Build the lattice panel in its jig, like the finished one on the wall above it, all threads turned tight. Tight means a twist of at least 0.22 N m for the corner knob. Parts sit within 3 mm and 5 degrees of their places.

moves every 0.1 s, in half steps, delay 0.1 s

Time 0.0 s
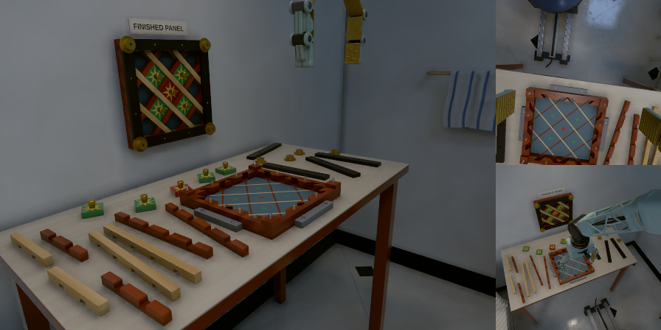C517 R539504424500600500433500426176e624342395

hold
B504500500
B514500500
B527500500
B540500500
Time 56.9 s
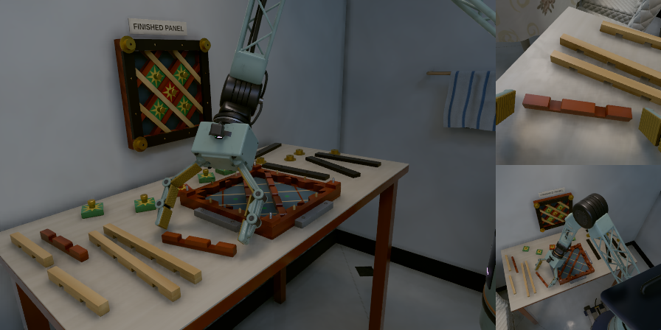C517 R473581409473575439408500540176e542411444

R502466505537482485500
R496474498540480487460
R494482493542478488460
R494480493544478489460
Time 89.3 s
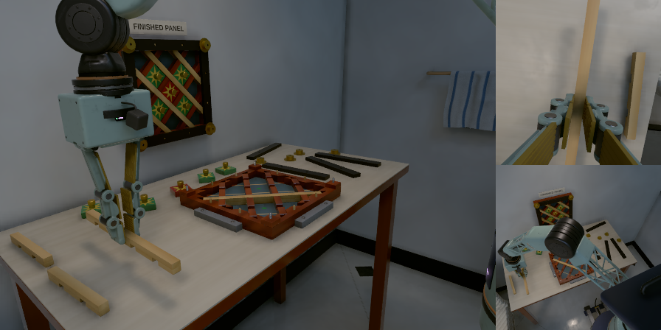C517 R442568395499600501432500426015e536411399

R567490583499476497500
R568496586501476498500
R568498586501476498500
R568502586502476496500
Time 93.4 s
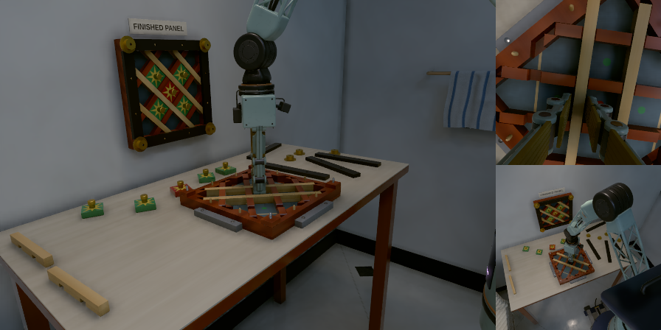C517 R505580473500600500505500400025e562395447

hold
R500472500
R497444497
R487418484500502500500
R471420466500506500503
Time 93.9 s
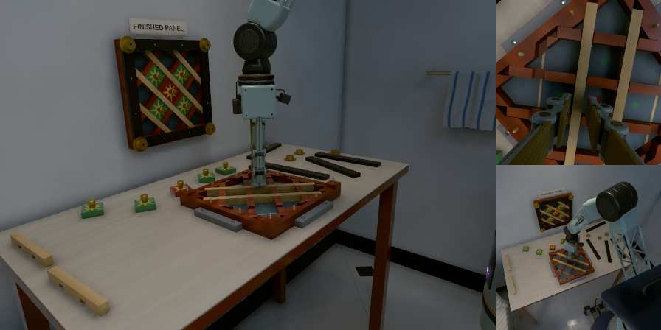C517 R505574473500600500505500400025e565392445

R454444441498512499500
R438476421498516499500
R428498410498518499500
R429500406500518500500
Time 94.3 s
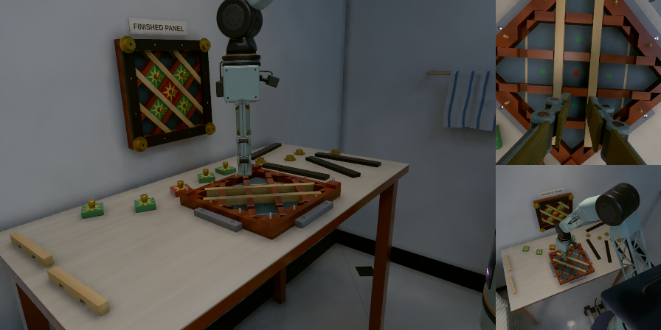C517 R494563459500600500496500400028e568388436

R428500408500518500500
R428502408497518501500
R428500410497520503500
R430500411497518503500
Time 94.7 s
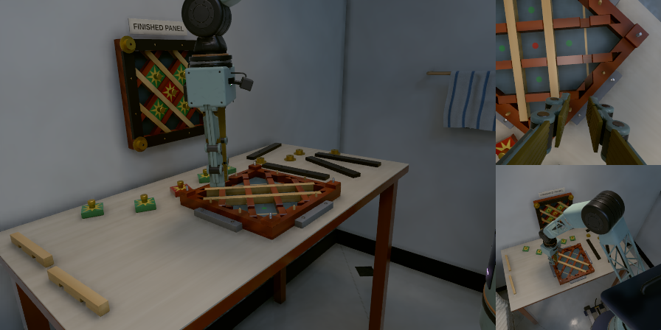C517 R480562441501600501483502402028e559391425

R428502408497518503500
R428502408497518503500
R428502410497518503500
R428502410497518503500
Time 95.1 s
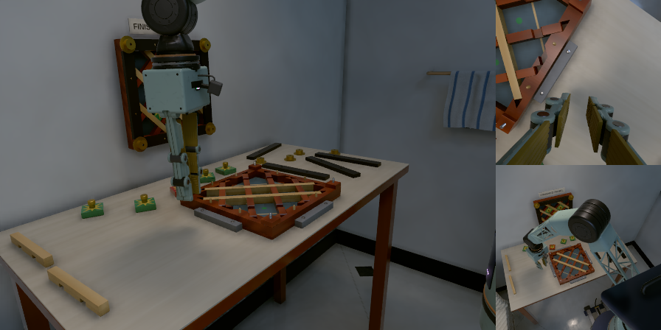C517 R464562422501600501469501405028e551397415

R430502411497518503500
R428502408498518504500
R430500411498518504500
R428500410498518504500
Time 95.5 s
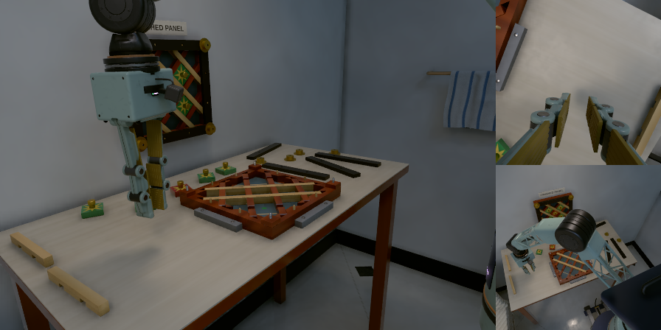C517 R451562405501600501458501409028e543404404

R430502411497518503500
R430504411497518503500
R431506413498518504500
R433512417498516504500
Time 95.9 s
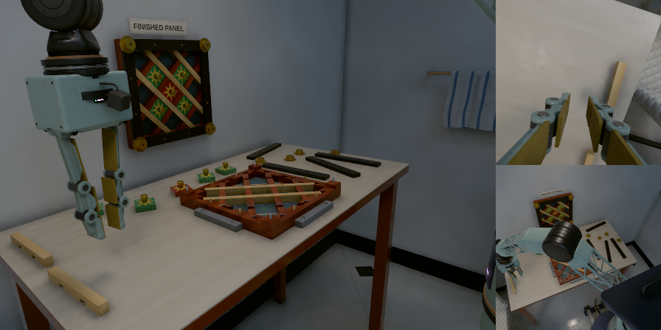C517 R435562384501600501445502416028e534413394

R451526437498512504500
R471536466497506503500
R488526488497502503500
hold
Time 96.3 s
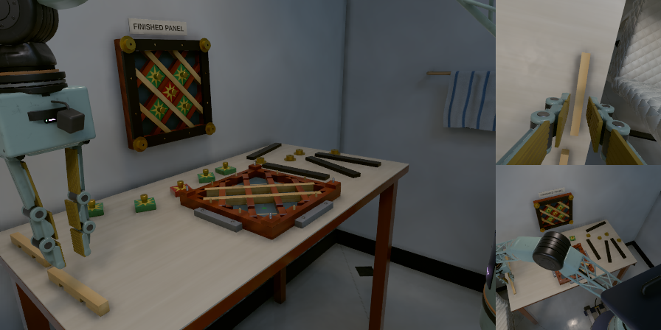C517 R426567373501600501439502421028e527423386

hold
R502500501
R500504500
R500518500
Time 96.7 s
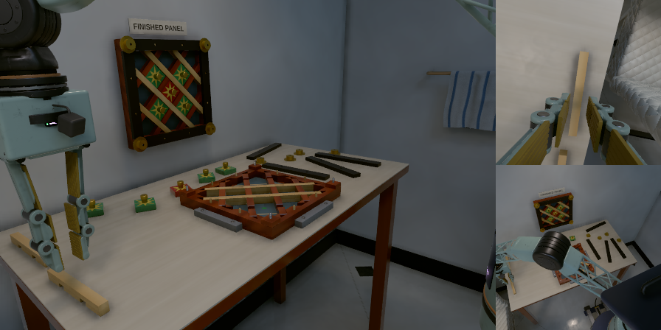C517 R426568373500600500439500421028e526423387

R502536501
R502550501
R502552501
R500544500
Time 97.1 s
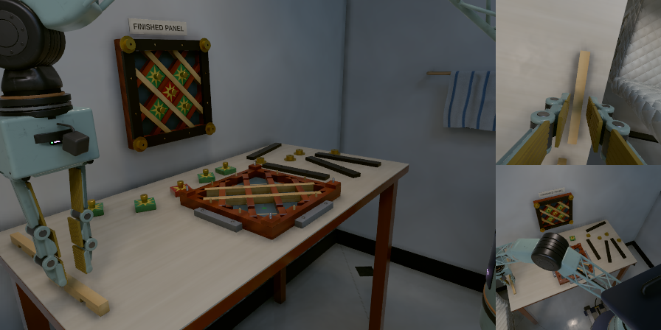C517 R426576373500600500439500421028e524426386

R500534500
R500518500
hold
hold
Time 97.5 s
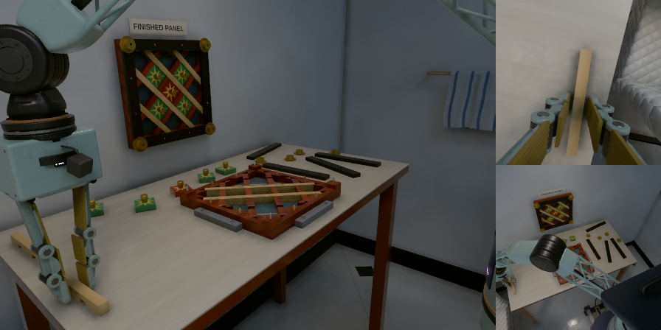C517 R426582373500600500439500421028e522430386

R500498500500500500472
hold
hold
hold
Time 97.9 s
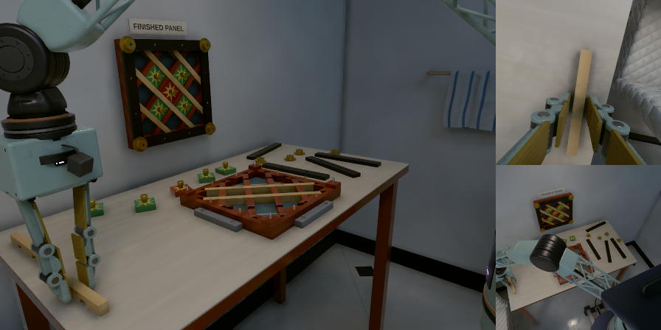C517 R426582373500600500439500421023e522430386

hold
hold
hold
hold
R500476500
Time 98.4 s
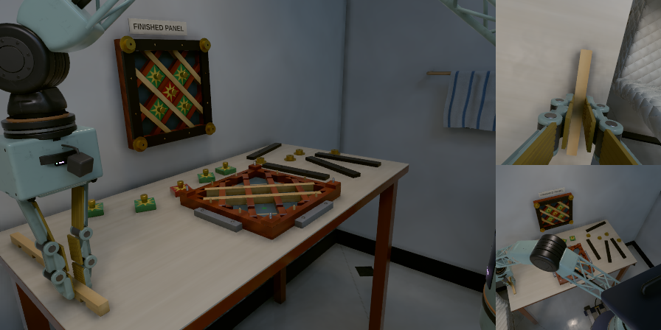C517 R426582373500600500439500421015e522430386

R500448500
R508416506500498500500
R520412515500496500500
R545432537500490500500
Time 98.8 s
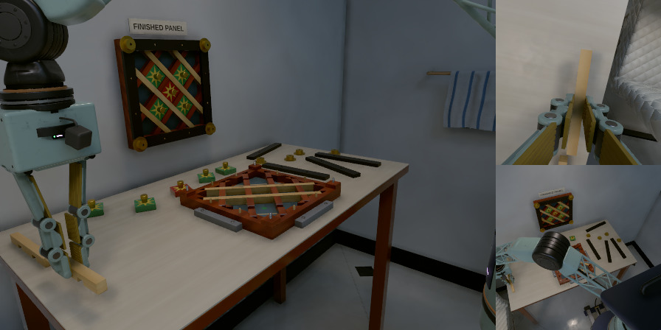C517 R427570374499600500440500420015e526424387

R567464557501482498500
R582490568499478497500
R585496569500480496500
R587500570502480496500
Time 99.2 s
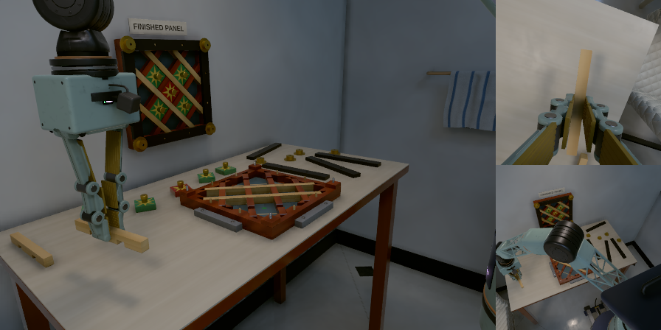C517 R441563385498600499450498413015e537410393

R585502569502478496500
R585500571502478496500
R585500571502478494500
R585500569502480494500
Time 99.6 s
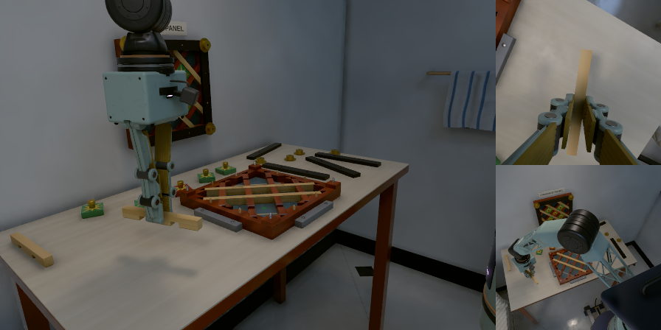C517 R459563400498600499464498407015e547400401

R585500569503480497500
R585500571503478497500
R585500571502478496500
R585500569502478496500
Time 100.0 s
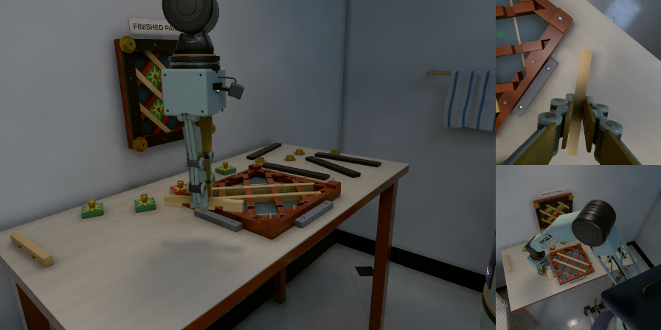C517 R475563413498600499477499403015e557392409

R585500569502480496500
R585500569503480497500
R581504570504480495500
R579516564502480494500
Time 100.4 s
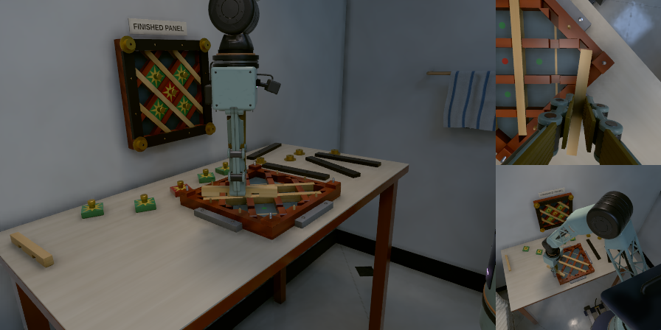C517 R495563429498600499495499400015e567385417

R569530558502482496500
R545544537502488496500
R522544516
R505530504
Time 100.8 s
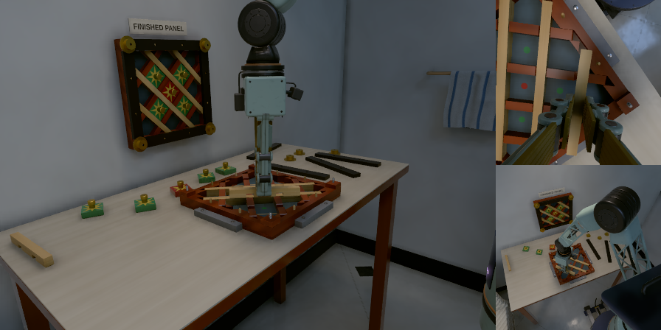C517 R507569439499600498505499400015e570384425

R500512500503500499500
hold
hold
R500506500
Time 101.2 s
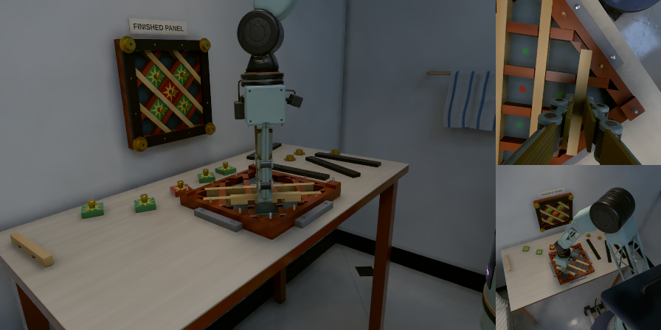C517 R507572439500600500505500400015e566386425

R499512502
R499518502
R500516500
R501520498
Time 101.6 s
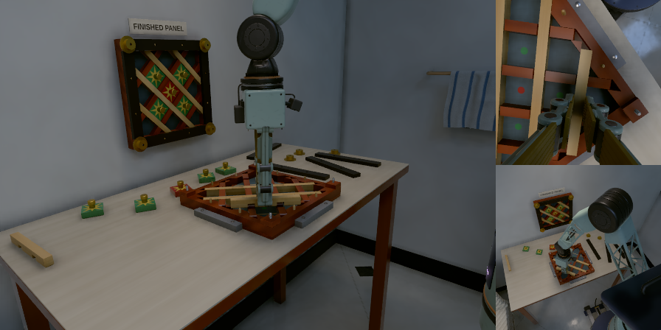C517 R507575439500600500505500400015e565388426

R500522500
R500522500
R500518500
hold
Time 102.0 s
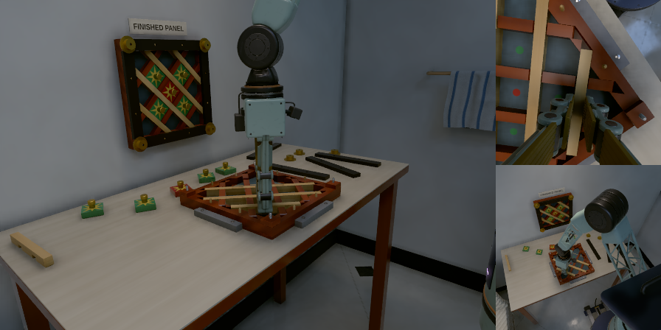C517 R507579439500600500505500400015e561390426

hold
hold
R500502500500500500510
hold
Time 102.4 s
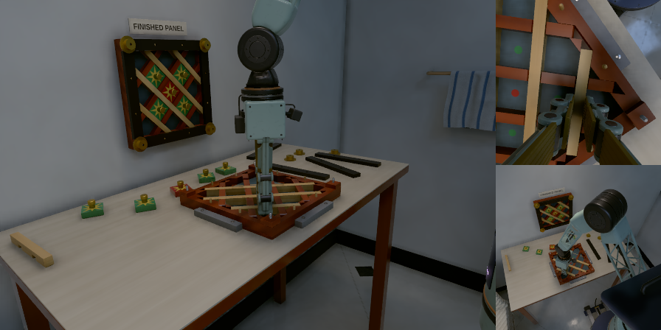C517 R507580439500600500505500400015e561391426

hold
hold
hold
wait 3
R500474500
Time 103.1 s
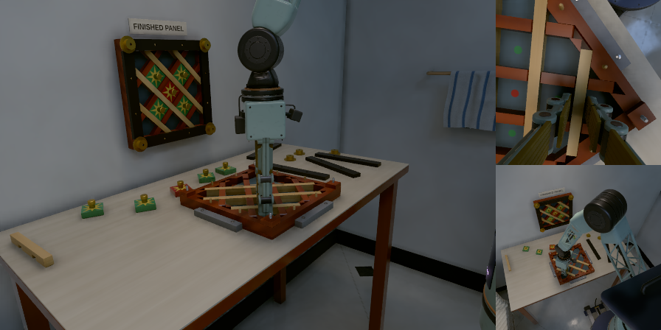C517 R507580439500600500505500400025e560391426

R496446498
R483420495500502500500
R461420490500506500503
R432444481500512500500
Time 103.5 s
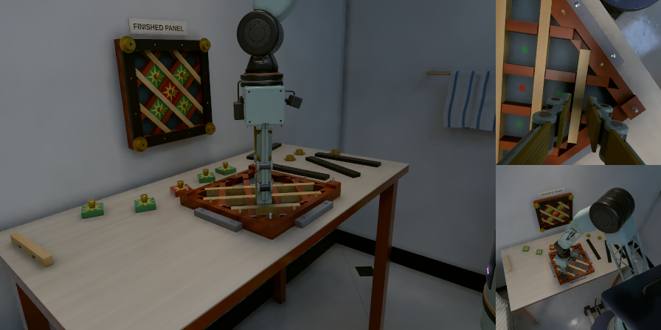C517 R506570438499600500505500400025e567386424

R406474475501518498500
R391498470499520497500
R391500470500518500500
R390502472499518502500
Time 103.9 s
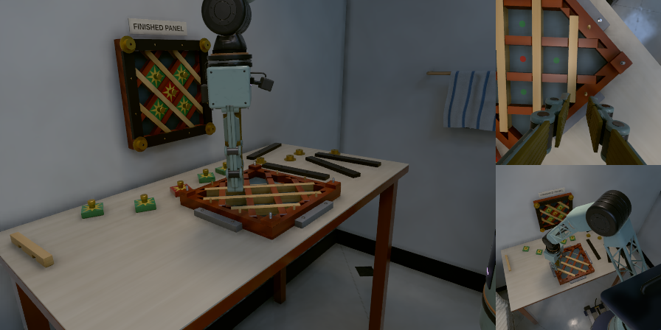C517 R488562434501600500494501400028e563388420

R391502470498518504500
R390504472498520504500
R391502470500520504500
R389502470500518504500
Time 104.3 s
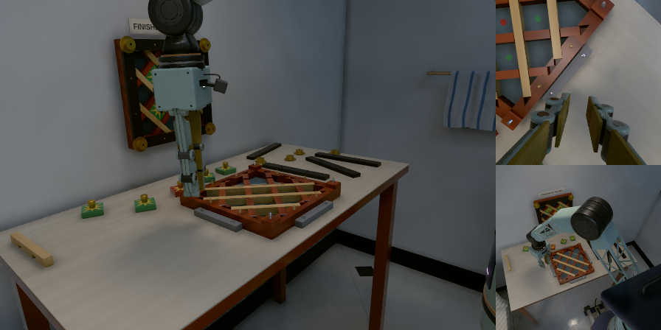C517 R466562428502600500480500402028e550398417

R393502471500518504500
R391502470500518504500
R391504470500520504500
R391502470499520506500
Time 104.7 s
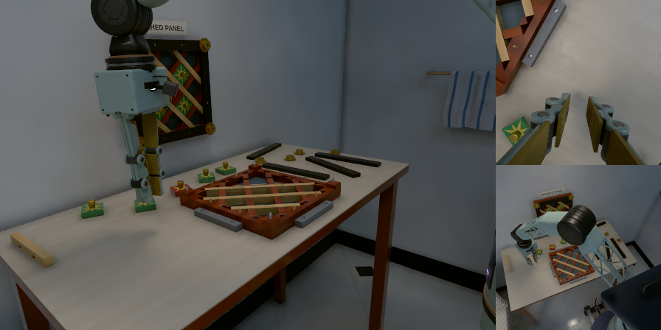C517 R443562422502600501467501406028e537409414

R391504470499518506500
R392504473498518504500
R390504472498518504500
R390504472499518506500
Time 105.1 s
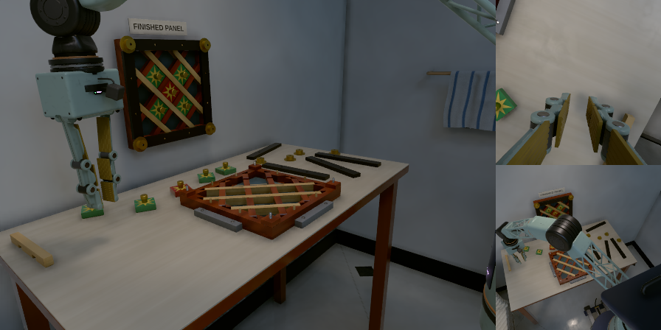C517 R424562417502600501456501410028e524425411

R392504469499518506500
R399508472500518504500
R407512478500516504500
R427522482500512504500
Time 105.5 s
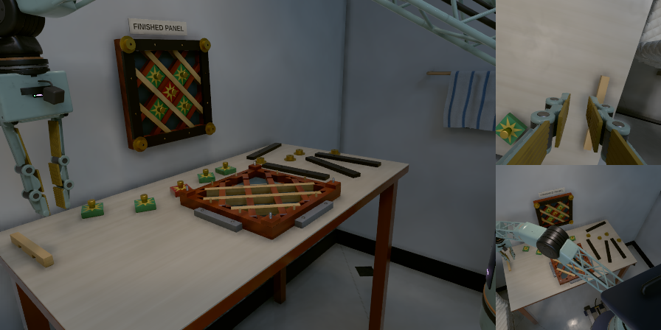C517 R399562410502600500443501418028e511446407

R449534487499508506500
R473534493
R490516498500502504500
hold
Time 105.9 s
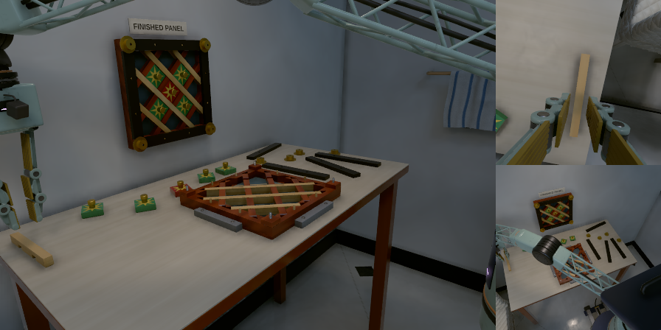C517 R388568407501600500438501422028e503463406

R500500500
R499502502499500502500
hold
R500504500
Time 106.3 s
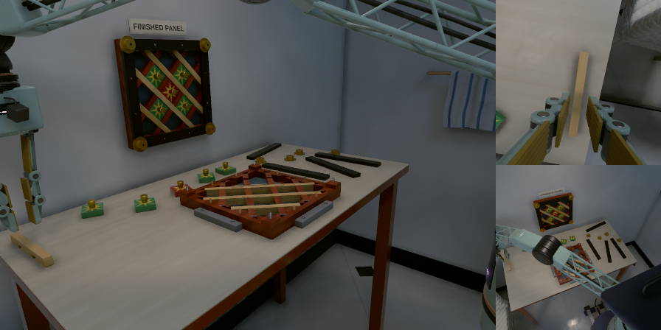C517 R388568407500600500437500422028e504462406

R500520500
R500538500
R500552500
R498550499
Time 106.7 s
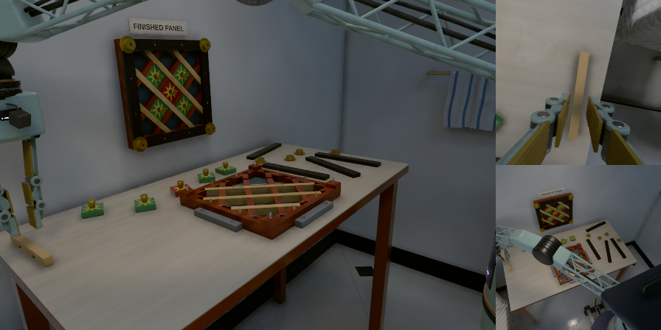C517 R388571407500600500437500422028e503463406

R500544500
R500534500
R500516500
hold
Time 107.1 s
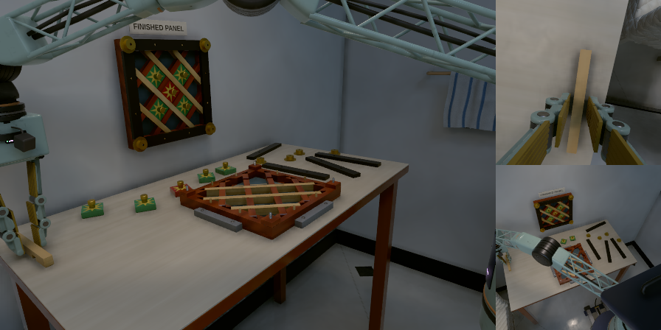C517 R388581407500600500437500422028e502467406

hold
R500500500500500500472
hold
R500500500
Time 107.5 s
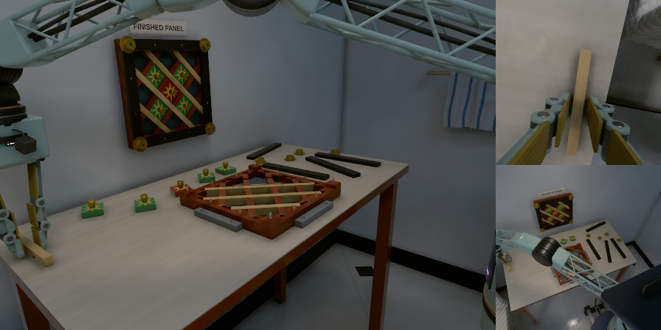C517 R388582407500600500437500422028e502467406

hold
hold
hold
hold
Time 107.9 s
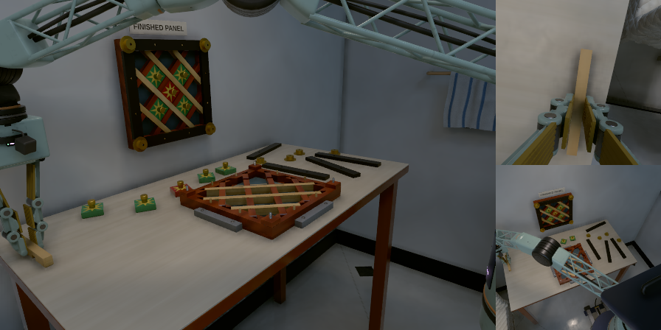C517 R388582407500600500437500422015e502467406

hold
R500474500
R502444501
R510414507500498500500
R523412517500496500500
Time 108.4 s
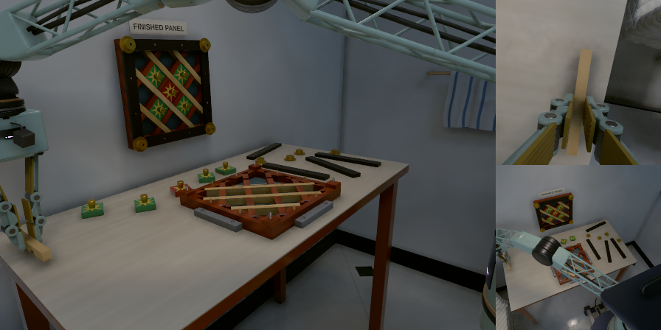C517 R388576407500600500437500422015e503464406

R550434537499490497500
R575464554499486497500
R588492564499484497500
R593494566499484497500
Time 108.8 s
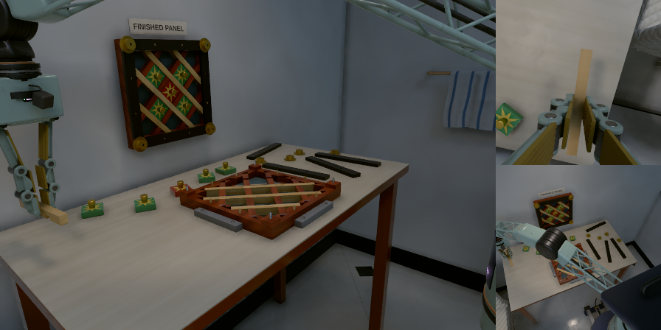C517 R397563414499600500443500418015e511446410

R592498566501484498500
R592500566502484496500
R592498566502484496500
R592498566502484494500
